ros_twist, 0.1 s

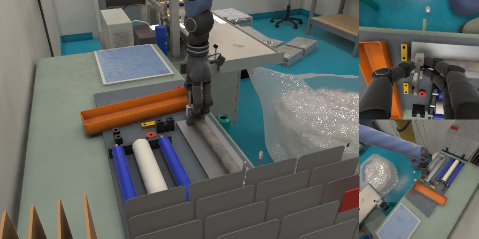R 576 -665 946, -1 -6 -100, 17 98 -6, 16, tips 0 -19 176, 15 19 177, -15 19 177. Base. Camera 1008 55 1442, -39 -74 -54, -88 47 -2

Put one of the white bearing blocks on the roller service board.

twist: {linear: {x: 0.003, y: -0.001, z: 0.054}, angular: {x: 0.00, y: 0.00, z: 0.00}}
gripper: {position: 0.001}
thumb: {thumb_x: 0.000, thumb_y: 0.000, thumb_z: 0.000}
index: {index_x: 0.000, index_y: 0.000, index_z: 0.000}
middle: {middle_x: 0.000, middle_y: 0.000, middle_z: 0.000}
cmd_vel: {linear: {x: 0.000, y: 0.000}, angular: {z: 0.00}}
